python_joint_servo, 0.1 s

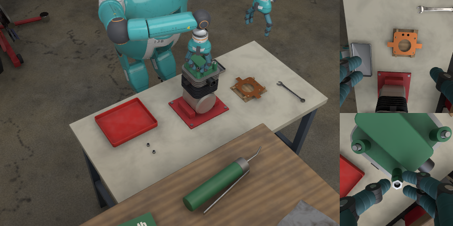R joints 124 52 -80 95 109 -91 25, 488 -70 301, 0 0 -100, 71 71 0, 16, tips 0 -17 145, 12 16 146, -12 16 146. L joints 133 86 -93 107 -65 93 47, 455 279 339, 0 -1 -100, 100 -1 0, 95, tips 0 56 145, 12 -56 147, -12 -56 147. Torso joints 422. Base. Camera 1422 -826 1374, -55 36 -75, 56 83 -1
right.servo_j([2.162, 0.911, -1.391, 1.662, 1.895, -1.596, 0.439])
right.gripper.move(0.016)
right.move_thumb(0.000, -0.017, 0.145)
right.move_index(0.012, 0.016, 0.146)
right.move_middle(-0.012, 0.016, 0.146)
left.servo_j([2.328, 1.505, -1.626, 1.874, -1.141, 1.616, 0.828])
left.gripper.move(0.095)
left.move_thumb(0.000, 0.056, 0.145)
left.move_index(0.012, -0.056, 0.147)
left.move_middle(-0.012, -0.056, 0.147)
torso.move(0.422)
base.move(0.000, 0.000, 0.000)

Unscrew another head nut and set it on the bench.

right.servo_j([2.198, 0.914, -1.444, 1.661, 1.922, -1.565, 0.943])
right.move_middle(-0.012, 0.017, 0.146)
left.move_thumb(0.000, 0.057, 0.145)
left.move_index(0.012, -0.055, 0.146)
left.move_middle(-0.012, -0.055, 0.146)
